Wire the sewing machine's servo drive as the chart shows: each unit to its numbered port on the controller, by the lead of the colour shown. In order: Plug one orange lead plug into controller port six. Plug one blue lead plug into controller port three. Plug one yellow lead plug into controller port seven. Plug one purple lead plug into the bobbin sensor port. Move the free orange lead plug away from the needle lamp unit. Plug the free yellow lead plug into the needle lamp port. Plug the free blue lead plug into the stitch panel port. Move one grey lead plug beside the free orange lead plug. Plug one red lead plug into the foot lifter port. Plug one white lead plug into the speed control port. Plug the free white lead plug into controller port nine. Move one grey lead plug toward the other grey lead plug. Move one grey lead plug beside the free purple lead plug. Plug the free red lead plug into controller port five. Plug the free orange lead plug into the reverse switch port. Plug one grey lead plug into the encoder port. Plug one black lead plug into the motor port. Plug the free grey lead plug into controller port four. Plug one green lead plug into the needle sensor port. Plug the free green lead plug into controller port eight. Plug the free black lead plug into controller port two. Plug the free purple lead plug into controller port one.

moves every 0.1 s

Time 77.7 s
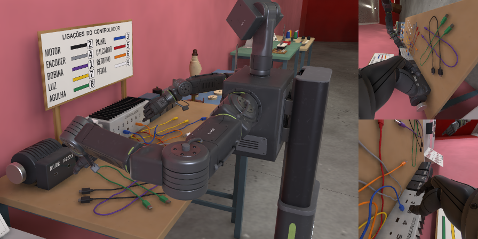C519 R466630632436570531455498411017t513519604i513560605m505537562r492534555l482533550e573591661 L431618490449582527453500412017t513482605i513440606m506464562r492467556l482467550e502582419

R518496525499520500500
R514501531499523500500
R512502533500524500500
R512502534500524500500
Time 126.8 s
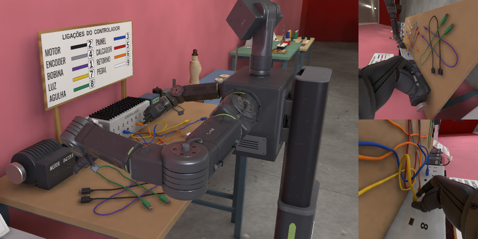C519 R461649673434569531456498410002t511529605i513549606m506538553r492537547l482535543e566601658 L431618490449582527453500412017t513482605i513440606m506464562r492467556l482467550e502583419

Rt504513496
hold
hold
hold
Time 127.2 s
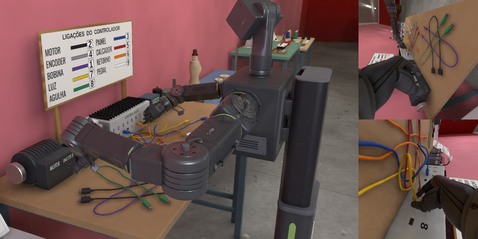C519 R461649673434569531456498410002t513528605i513549606m506538553r492537547l482535543e566601658 L431618490449582527453500412017t513482605i513440606m506464562r492467556l482467550e502583419

hold
hold
hold
hold
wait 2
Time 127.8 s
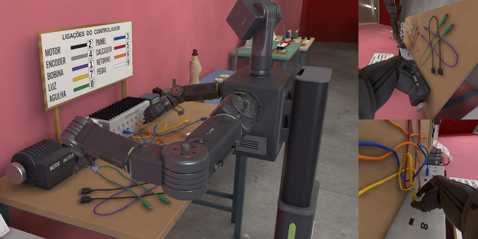C519 R461649673434569531456498410002t513528605i513549606m506538553r492537547l482535543e566601658 L431618490449582527453500412017t513482605i513440606m506464562r492467556l482467550e502583419

hold
hold
hold
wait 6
Rt501513496
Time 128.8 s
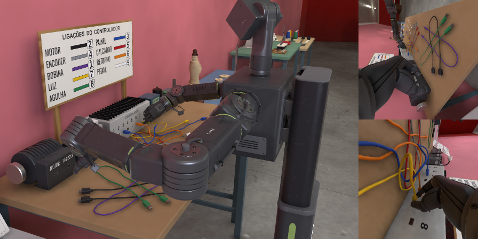C519 R461649673434569531456498410002t513528605i513549606m506538553r492537547l482535543e566601658 L431618490449582527453500412017t513482605i513440606m506464562r492467556l482467550e502583419

hold
R501498499
R501497499
R500496500
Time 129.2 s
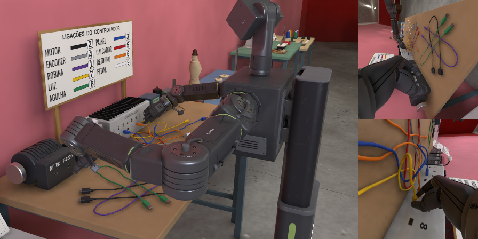C519 R461648672434569531456498410002t513529605i513549606m506538553r492537547l482535543e566601658 L431618490449582527453500412017t513482605i513440606m506464562r492467556l482467550e502583419

R499497500
R497498501
R497499501
R497499501
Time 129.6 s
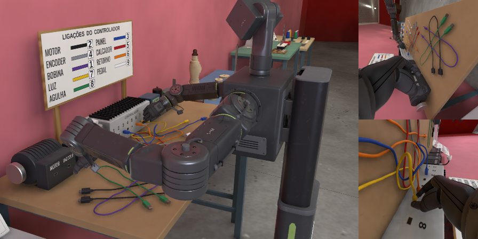C519 R460648673434569531456498410002t513529605i513549606m506538553r492537547l482535543e565601658 L431618490449582527453500412017t513482605i513440606m506464562r492467556l482467550e502583419

hold
hold
R500500500t501514495i502487495
Rt501517494i503485494
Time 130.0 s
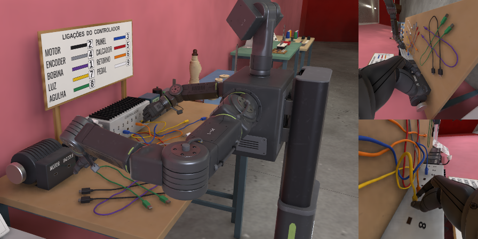C519 R459648673434569531456498410002t513529605i513549606m506538553r492537547l482535543e565601658 L431618490449582527453500412017t513482605i513440606m506464562r492467556l482467550e502583419

Rt501519493i503483493
Rt502522491i504479491
R500500502500498500500i503480491
R500500504500496500500t502524490i504477490
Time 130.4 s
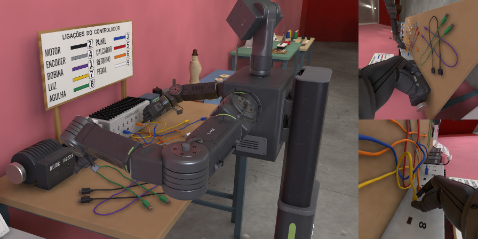C519 R459648673434569530457498410001t513529605i513549606m506538553r492537547l482535543e565601658 L431618490449582527453500412017t513482605i513440606m506464562r492467556l482467550e502583419

R498500504t502521491i504480491
R495500504t502523490i504477489
R492500504t503525489i504475488
R491500504t503526488i505474487
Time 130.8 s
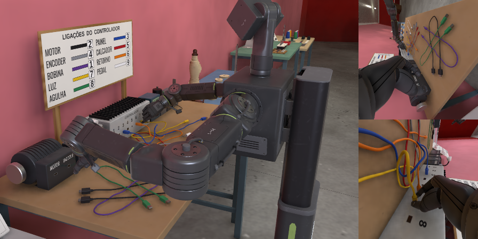C519 R458648674433569528460498408001t513530604i514549606m506538553r492537547l482535543e562602657 L431618490449582527453500412017t513482605i513440606m506464562r492467556l482467550e502583419

R492500504
hold
hold
hold
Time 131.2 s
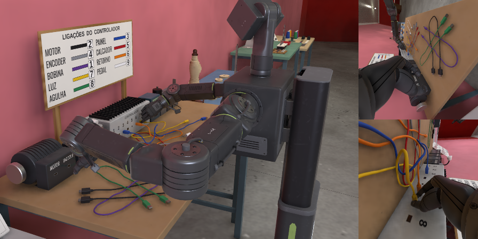C519 R457648674433569528460498408001t514530604i513549606m506538553r492537547l482535543e560602656 L431618490449582527453500412017t513482605i513440606m506464562r492467556l482467550e502582419

R501499501
R504499500
R504499500
hold
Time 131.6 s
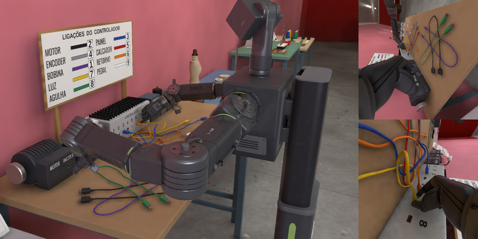C519 R457648674433569528460498408001t513530604i513549606m506538553r492537547l482535543e561602657 L431619490449582527453500412017t513482605i513440606m506464562r492467556l482467550e502582419

R503499500
Rt502522491i505477489
Rt502525489i505475487
Rt503526488i505473486
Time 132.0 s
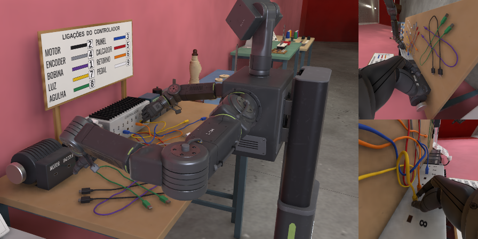C519 R458648674433569528460498408001t512530604i513549606m506538553r492537547l482535543e562602657 L431618490449582527453500412017t513482605i513440606m506464562r492467556l482467550e502583419

hold
Ri505473487
Rt502514496i502486495
Rt501500500i499500500
Rt500499500i500501500
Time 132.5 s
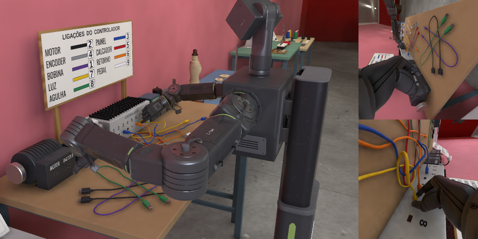C519 R458648674433569528460498409002t512529605i514550606m506538553r492537547l482535543e562602657 L431618490449582527453500412017t513482605i513440606m506464562r492467556l482467550e502583419

Rt500498500
Rt500498499i500501499
Rt500497499i499502499
Rt500493500i499508499m500499503r500499503l500500501
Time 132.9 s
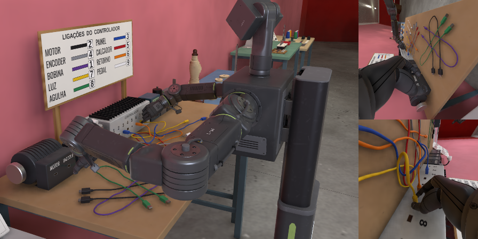C519 R458648674433569528460498409007t512526604i513553606m506538553r492537547l482535543e562602657 L431618490449582527453500412017t513482605i513440606m506464562r492467556l482467550e502583419

Rt501491500i500510499m500498504l500498505
Ri500507500m500499506r500499503l500499504
Ri500502500m500500505r500498505l500499502
Rt500499500m500500505r500499503l501499502
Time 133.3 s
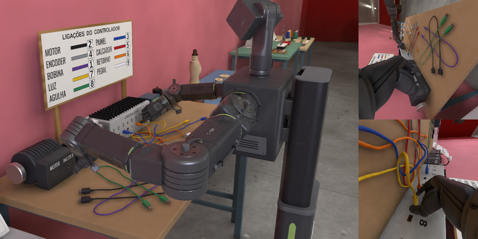C519 R458648674433569528460498409018t513519604i513561605m506536559r492535551l481534547e562602657 L431618490449582527453500412017t513482605i513440606m506464562r492467556l482467550e502583419

Rr500500503l501499502
R502497499r500500502l501499502
R503493498
R508486496l500500501e510489505
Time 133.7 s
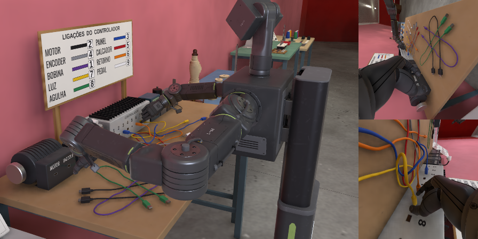C519 R458647674433569528459498409017t512518604i513561605m506536562r492534554l482532549e563602657 L431618490449582527453500412017t513482605i513440606m506464562r492467556l482467550e502583419

R515478494r500500501
R525470490
R536464485
R544461482
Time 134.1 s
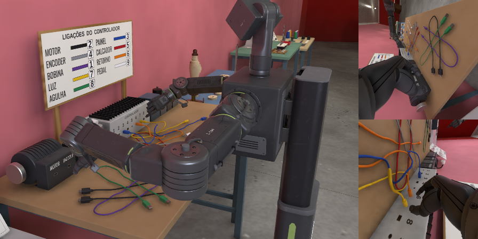C519 R467637671433568529459498409017t512518604i513560605m506536562r492534555l482532550e572596660 L431618490449582527453500412017t513482605i513440606m506464562r492467556l482467550e502583419

R550460480499498499500
R554463481498497496500
R557467482497495492500
R559472484496494489500
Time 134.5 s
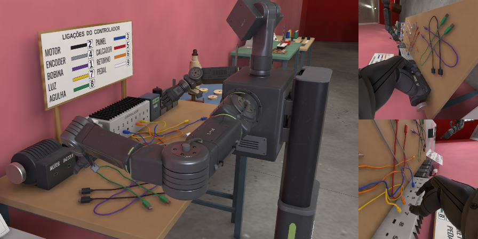C519 R484626665436572526462499408017t512518604i513560605m506536562r492534555l482532550e589586661 L431618490449582527453500412017t513482605i513440606m506464562r492467556l482467550e502583419

R560474485496493488500
R555477486496494488500
R546481489497495490500
R532487492498496493500
